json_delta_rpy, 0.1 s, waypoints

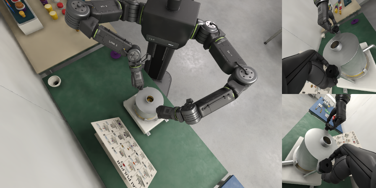R 408 -50 1023, -2 0 -100, 85 52 -2, 18, tips 9 17 104, 13 60 105, 5 36 55, -8 34 50, -18 33 45. L 525 114 1026, 0 1 -100, 6 100 1, 18, tips 13 -18 104, 12 -62 105, 5 -36 55, -8 -34 50, -18 -34 45. Base. Camera 775 12 1844, -36 -4 -93, -30 95 7

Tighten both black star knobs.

{"right": {"position": {"x": 0.1, "y": 3.0, "z": 1.8}, "rotation": {"roll": 0.3, "pitch": -1.2, "yaw": -8.0}, "grip": 0.05, "thumb": {"thumb_x": 6.7, "thumb_y": 17.5, "thumb_z": -4.0}, "index": {"index_x": 2.0, "index_y": -13.8, "index_z": -3.5}, "middle": {"middle_x": 0.0, "middle_y": 0.0, "middle_z": -0.5}, "ring": {"ring_x": 0.0, "ring_y": 0.5, "ring_z": -1.8}, "little": {"little_x": -0.1, "little_y": 1.0, "little_z": -1.2}}, "left": {"position": {"x": -1.5, "y": 1.1, "z": 0.9}, "rotation": {"roll": -0.9, "pitch": 0.2, "yaw": -8.1}, "grip": 0.05, "thumb": {"thumb_x": 0.5, "thumb_y": -13.5, "thumb_z": -3.1}, "index": {"index_x": 3.2, "index_y": 19.8, "index_z": -5.0}, "middle": {"middle_x": 0.0, "middle_y": 0.0, "middle_z": -0.1}, "ring": {"ring_x": -1.0, "ring_y": -1.0, "ring_z": -1.7}, "little": {"little_x": 0.0, "little_y": -0.7, "little_z": -1.6}}, "base": {"forward": 0.0, "left": 0.2, "turn_left": 0.0}}
